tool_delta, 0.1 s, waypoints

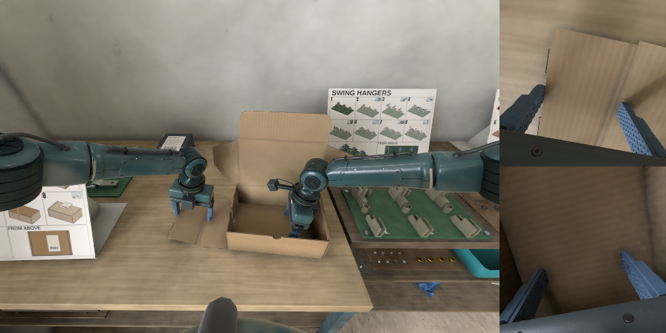R 116 520 363, -18 98 2, 11 0 99, 90. L -173 514 401, -15 99 2, 98 15 -10, 90. Base. Camera 536, 0 63 78, 100 0 0

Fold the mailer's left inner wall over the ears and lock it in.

R498500508501500500501 L499514493535499501494 B500500500
